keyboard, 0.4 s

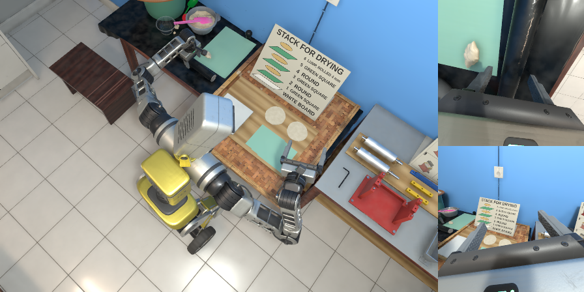R 347 1042 441, 40 7 92, 88 -31 -36, 110. L -87 1426 1101, 9 99 11, -65 14 -74, 76. Base. Camera 1471, 3 92 39, 100 -4 0

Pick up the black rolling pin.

L> d1 f11 w2
